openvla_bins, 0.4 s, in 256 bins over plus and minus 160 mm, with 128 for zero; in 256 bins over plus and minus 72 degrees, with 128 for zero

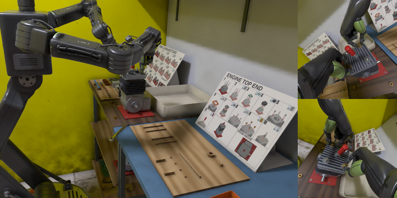R -36 -145 1296, -10 91 39, -15 -41 90, 0, tips 14 37 124, 16 60 125, 6 44 69, -10 40 61, -21 39 55. L -129 -162 1335, 4 94 34, -90 18 -40, 1, tips 15 -35 124, 16 -58 125, 6 -44 69, -10 -40 61, -21 -40 55. Base. Camera 559, 4 -94 -35

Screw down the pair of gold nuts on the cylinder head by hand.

127 129 128 125 187 150 0 128 128 128 128 128 128 128 128 125 128 128 126 127 128 126 128 128 128 126 185 145 0 128 128 128 128 128 128 128 128 126 128 127 126 128 127 126 128 128 128
